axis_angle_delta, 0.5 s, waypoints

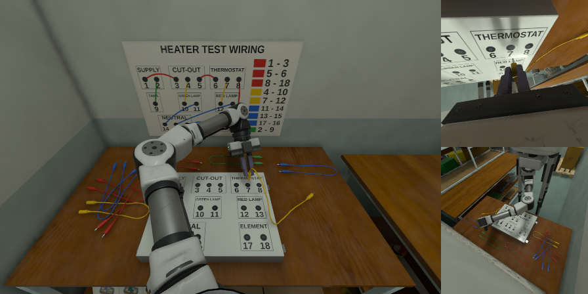R 718 -103 113, -62 -18 -76, 26 -97 2, 12. Base. Head 0 39. Camera 256 1 612, 77 0 -63, 0 -100 0

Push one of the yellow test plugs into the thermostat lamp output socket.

position: 0.0 0.0 -0.9; rotation: 0.26 0.96 -0.10 0.2; gripper: 0.0
base: 0.0 0.0 0.0
